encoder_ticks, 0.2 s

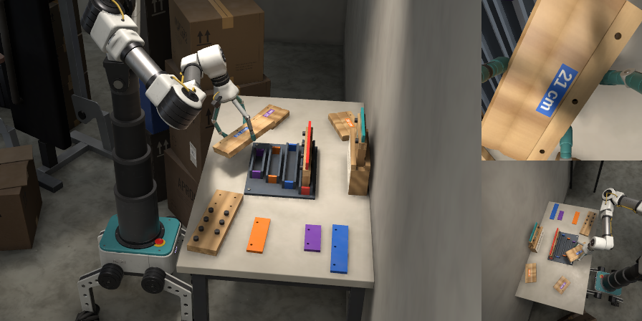R joints 62 41 -103 136 34 -88 -35, 418 -72 100, 32 0 -95, -67 71 -23, 95, tips 0 -68 199, 37 27 199, -38 28 199. Torso joints 520. Base. Camera 669 -2068 1381, -10 82 -57, 99 13 0
2750,2518,881,3595,2434,1046,1648,95,0,-68,199,37,27,199,-38,28,199,520,0,0,2048

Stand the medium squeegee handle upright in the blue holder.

2767,2523,891,3586,2486,1062,1605,80,0,-50,199,29,16,197,-29,17,197,520,0,0,2048
